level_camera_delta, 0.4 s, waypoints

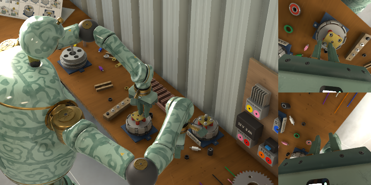R 97 1212 1074, -1 100 0, -18 0 -98, 26. L -25 1263 1334, 0 100 1, -80 0 60, 20. Base. Camera 1363, -2 65 76, 100 4 0

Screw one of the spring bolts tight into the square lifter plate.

R499500500500500500500 L501500501499459500500 B500500500
